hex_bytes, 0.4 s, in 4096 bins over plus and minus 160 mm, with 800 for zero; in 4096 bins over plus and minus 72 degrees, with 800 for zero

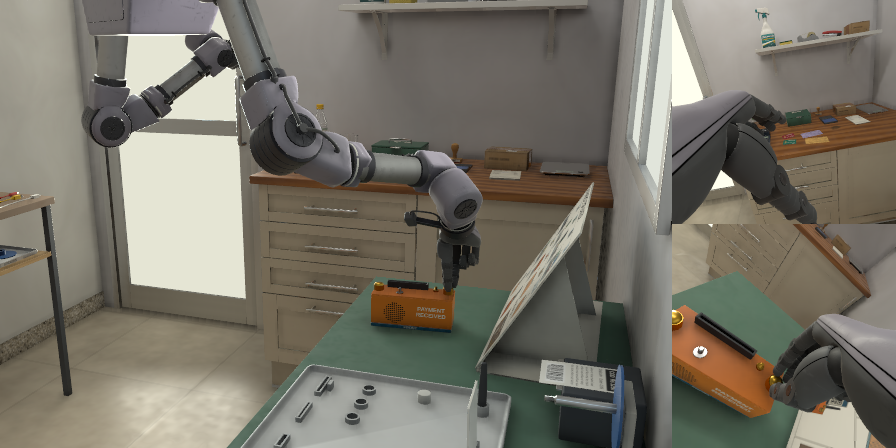R 219 455 1255, 0 100 0, 25 0 97, 8, tips 15 35 125, 21 59 126, 5 57 124, -11 40 66, -27 38 60. L -183 98 1850, 58 77 26, -14 41 -90, 96, tips 15 13 123, 26 -106 124, 5 -107 125, -16 -106 122, -40 -102 103. Base. Camera 550, 0 26 97, 100 1 0

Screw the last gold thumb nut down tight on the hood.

8028188017F9808CB9EAD80080080080080080080081E80F800800800800800800800800800800800800000800800800800800800800800800800800800800800800800800800
